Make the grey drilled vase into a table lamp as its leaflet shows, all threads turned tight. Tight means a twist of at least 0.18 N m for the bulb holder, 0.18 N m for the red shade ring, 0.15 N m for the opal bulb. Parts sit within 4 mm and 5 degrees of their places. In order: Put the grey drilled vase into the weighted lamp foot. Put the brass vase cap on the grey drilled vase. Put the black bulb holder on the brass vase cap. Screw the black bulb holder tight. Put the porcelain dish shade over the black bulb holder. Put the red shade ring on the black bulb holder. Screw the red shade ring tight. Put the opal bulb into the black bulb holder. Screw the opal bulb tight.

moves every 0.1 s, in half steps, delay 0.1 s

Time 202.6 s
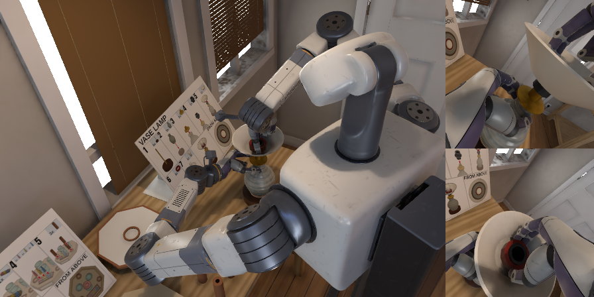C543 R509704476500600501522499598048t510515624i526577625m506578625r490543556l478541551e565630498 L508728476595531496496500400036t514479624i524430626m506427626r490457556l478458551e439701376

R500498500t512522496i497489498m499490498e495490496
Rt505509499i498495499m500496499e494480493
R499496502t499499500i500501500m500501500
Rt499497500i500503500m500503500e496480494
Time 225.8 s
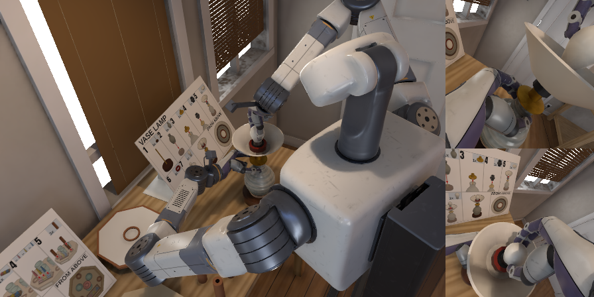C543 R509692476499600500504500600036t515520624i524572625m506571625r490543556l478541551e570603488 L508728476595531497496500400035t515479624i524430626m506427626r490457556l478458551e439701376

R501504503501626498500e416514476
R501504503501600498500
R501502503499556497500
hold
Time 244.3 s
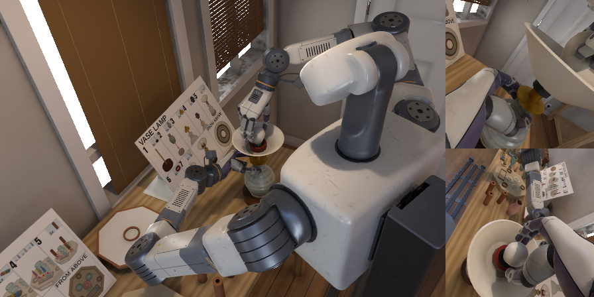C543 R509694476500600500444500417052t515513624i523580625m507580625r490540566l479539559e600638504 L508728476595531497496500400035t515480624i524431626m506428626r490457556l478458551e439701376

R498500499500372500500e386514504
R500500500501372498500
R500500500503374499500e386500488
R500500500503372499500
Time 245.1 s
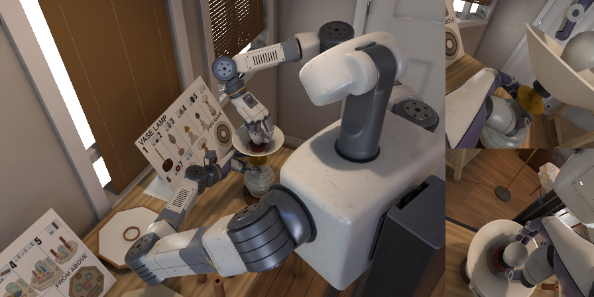C543 R509694476499600499586500450052t515513624i523580625m507580625r490540566l479539559e563633498 L508728476595531496496500400035t515480624i524431626m506428626r490457556l478458551e439701376

R501498503503462499500
hold
hold
hold
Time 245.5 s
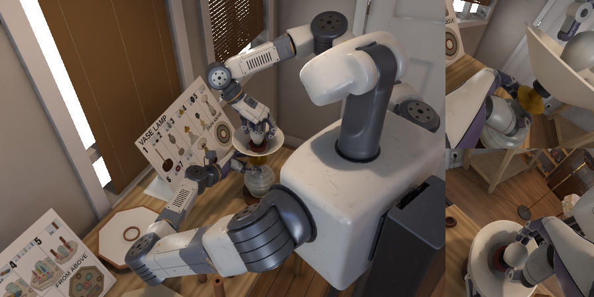C543 R509694476500600500594500465052t515513624i523580625m507580625r490540566l479539559e561629496 L508728476595531497496500400035t515480624i524431626m506428626r490457556l478458551e439701376

R500500500501506498500t500512500i500489500m500488500
R500500500501512498500
R500502500500518500500t500501500i500499500m500499499
R500502500502526501500t501506499i500500499m500499499r500500499e512496503
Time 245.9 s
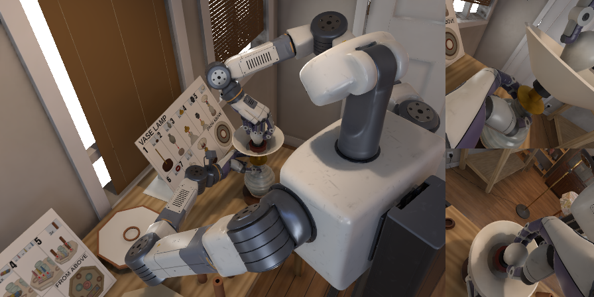C543 R509694476500600500590500457041t514518625i524574625m507574625r490540566l479539559e561629496 L508728476595531497496500400035t515480624i524431626m506427626r490457556l478458551e439701376

R500502500499558502500t502516496i499495499m499494497r500500497l500501498
R500502500500594500500t502524494i499489498m499489497l501500497e551500518
R500502500499618502500r500500497l501500497
R500500500500624500500t502523494i499488498m500488497r500500497l501500498e587496521
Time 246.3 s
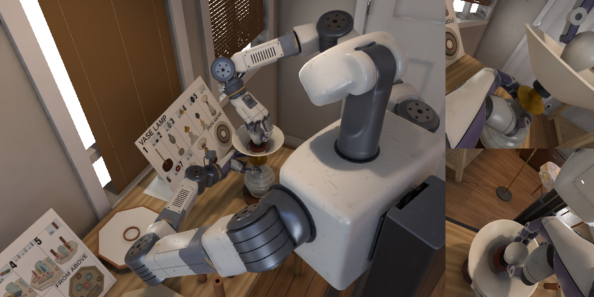C543 R509694476500600501560501420037t515521624i524573625m506573625r491540563l479539557e569630499 L508728476595531497496500400035t515480624i524431626m506428626r490457556l478458551e439701376

R501500498499624502500l500500498
R500502500499624502500r500500497l500500498e605488512
R500502500499624502500l500500498
R500502500501624503500t502524494r499500497l500501498e608472496
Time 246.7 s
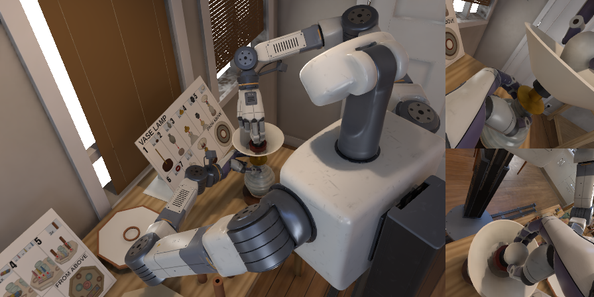C543 R509694476500600501473501404036t515521624i524572625m507573625r491540559l479539554e587628502 L508728476595531497496500400035t515480624i524431626m506427626r490457556l478458551e439701376

R500502500501624503500e602476490
R498502499502622501500
R498502499499610502500r500501499l500501499
R497500501499594502500
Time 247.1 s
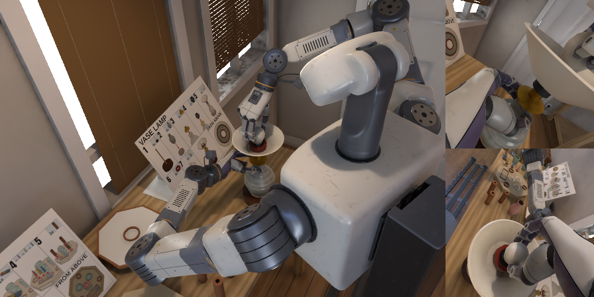C543 R509694476501600501419501442036t515521624i524572625m507572625r490540558l478540552e603621499 L508728476595531497496500400035t515480624i524431626m506428626r490457556l478458551e439701376

R497502501499582502500e497400454
R496502500500566500500r500501499l500501499
R497502501500554500500e457392442
R497502501500546500500e465428457
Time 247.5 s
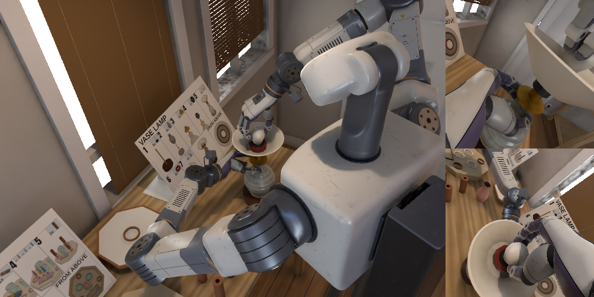C543 R509694476500600501401501483036t515521624i524572625m507572625r490542557l478542551e601603490 L508728476595531497496500400035t514480624i524431626m506427626r490457556l478458551e439701376

R499502502500542500500r500502499e478458472
R500502500500542500500e493490492
R500502500501544498500e505520513
R497502501501562498500e511558538
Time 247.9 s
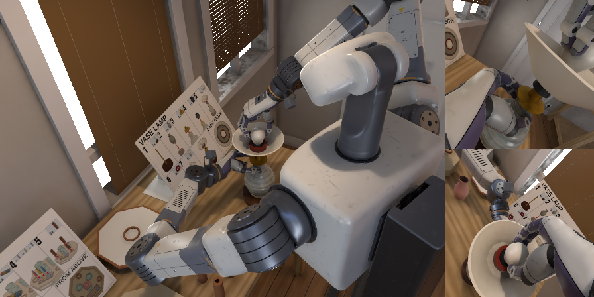C543 R509694476501600501401501510036t514521624i524572625m507573625r490543556l478542551e599599488 L508728476595531497496500400035t514480624i524431626m506427626r490457556l478458551e439701376

R496502503500582500500e501582554
R498502504501604503500e466566544
R498502504502616501500
R498502504503622499500
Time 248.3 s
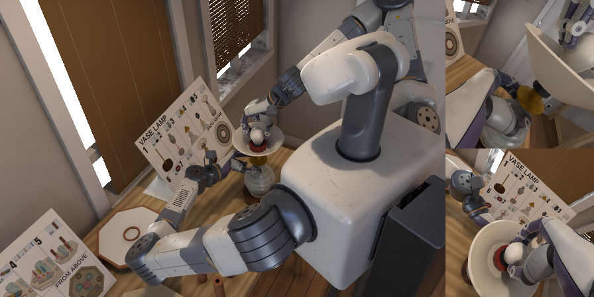C543 R509694476500600500423500564036t514521624i524572625m507572625r490543556l478542551e594609495 L508728476595531497496500400035t514480624i524431626m506428626r490457556l478458551e439701376

R496502503501622498500e372478480
R499502502501610498500
R501502503501590498500
R501502503501574498500t507524494
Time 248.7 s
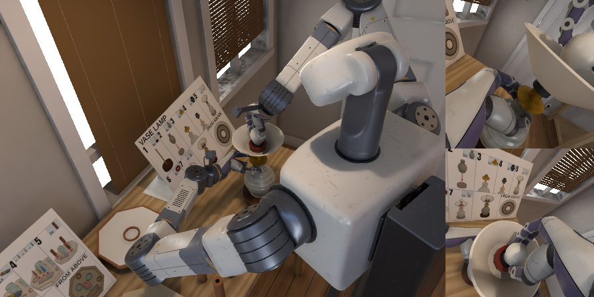C543 R508695476500600500488500599036t510521624i525571625m507573625r490543556l478542551e574607491 L508728476595531497496500400035t515479624i524431626m506427626r490457556l478458551e439701376

R503502504501566498500e442500482
R501500503501564498500
R502500501501564498500t510524494m499488496
R499500502500552500500
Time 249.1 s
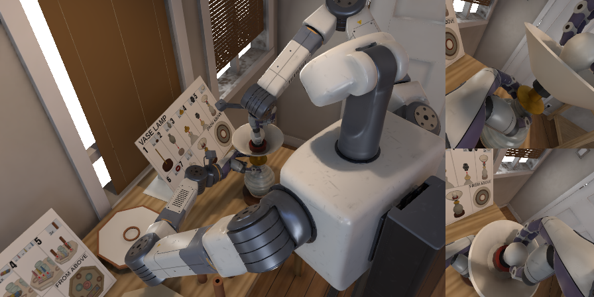C543 R509695476500600500523500597035t509521624i525571625m507571625r490543556l478542551e565607488 L508728476595531497496500400035t514479624i524431626m506427626r490457556l478458551e439701376

R498500504500530500500t512524494m499491497
hold
Rt515524494i497489497
hold
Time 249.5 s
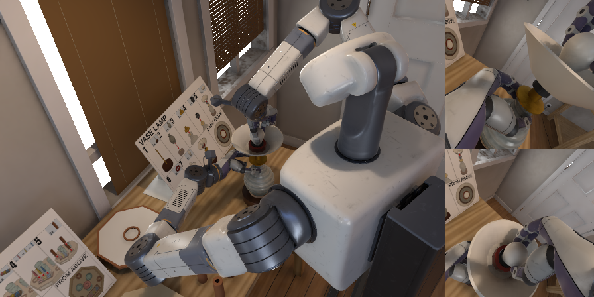C543 R509695476500600501535500594034t508522624i524571625m506570625r490543556l478542551e563607488 L507728476595531496496500400035t514479624i524431626m506427626r490457556l478458551e439701376

Rt512518496i498492498m500493498 Lt502481495i499510497m500509497
R496498503t504506499i500497499m500498499 L499502502t501493499i500503499m500503499
R498496504t500499500i501501500m500501500 L499500502t500501500i500499500m500499500
Rt500497500i500503500m500504500 L497500501t500503500i500497500m499497500
R499496502t501496500i500505500m500505500 L497500501t500505500i500495500m499495500
R498492499t505489500i500512500m500512500r500498504l501498502 L493498501t501513499i499484499m500487499r500502503l501502504
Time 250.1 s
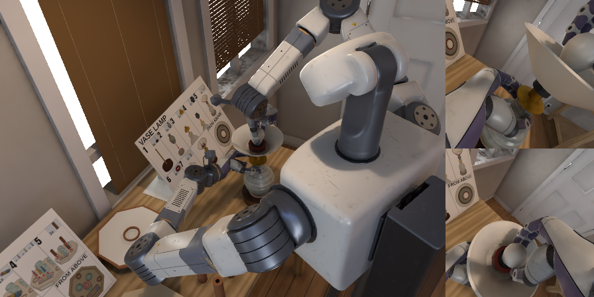C543 R509694476500600501536500593044t508516624i524575625m506575625r490543556l478542551e563607488 L507728476595531496496500400045t514484624i524425626m506422626r490457556l478458551e438701376

R498488499t507489500i500510500l500499503 L486494502t501510500i500488499l500501503
R500476500t506493500r500498507l501498506 L475490501t501505500m500495499r500502507l501502505
R502466501t503499500i499502500r500500504 L463488503i500499500m500501500r500500504l500501503
R505452503496500503500t501501501m500501501r500500504l500500502 L450484503r500500503e485482495
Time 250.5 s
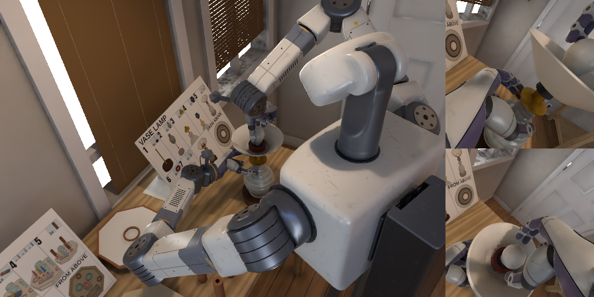C543 R509689476500600500536500593061t515508624i524584625m506584625r490541563l479539557e564606487 L502726476595531497496500400062t515492624i524415625m506415625r490459562l478461556e438700375

R512444508495500506500l500500502 L439480502t500499500r500500502l500500502
R524440516490500513500r500500502e580476509 L426476503i500501500
R536444526486500520500t500501500 L419472504r500500502
R552454535481500526500r500499501l500500501 L412470505r500500502l500500502
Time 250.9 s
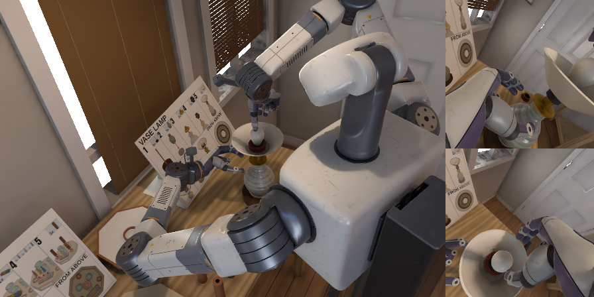C543 R513678479490599493535510593060t515509624i524584625m506584626r490541565l479539558e578602489 L488721477595531497497500400060t515491624i524416625m506416625r490459564l478461558e434696374

R563464545479500530500r500499501 L414470504
R573474552478500532500 L437480503r500501501
R577482556478500534500 L465488504l501500501
R578488555476500533500e670578496 L487496500
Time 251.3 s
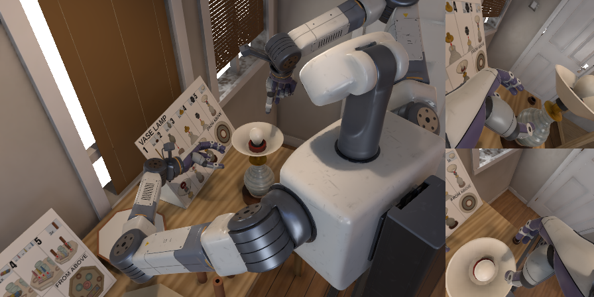C543 R524674487473594481532528591060t515509624i524584625m506584626r490540566l478539559e609610493 L477718477595531497496500400060t515491624i524416625m506416625r490460566l478461559e432693374

R570492548480500528500
R548496534486500520500
R525498518493500510500
hold
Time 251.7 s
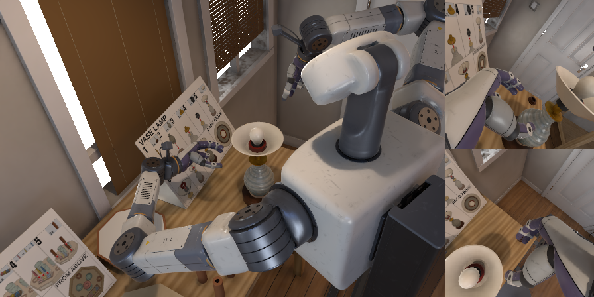C543 R534672494459587471526541587060t515509624i524584625m506584626r490540566l478539559e629622491 L477718477595531497496500400060t515491624i524416625m506416625r490460566l479461560e432693374

hold
hold
hold
hold
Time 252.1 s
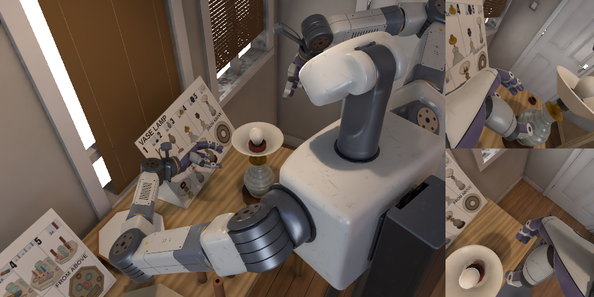C543 R534672494460587471527541587060t515509624i524584625m506584626r490540566l478539559e630622491 L477718477595531497496500400060t515491624i524416625m506416625r490460566l479461560e432693374

hold
hold
hold
hold
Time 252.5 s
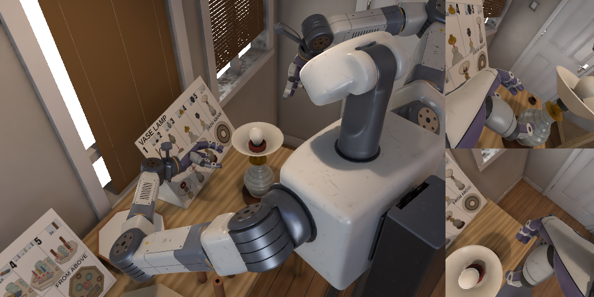C543 R534672494460587471527541587060t515509624i524584625m506584626r490540566l478539559e629622491 L477718477595531497496500400060t515491624i524416625m506416625r490460566l479461560e432693374

hold
hold
hold
hold
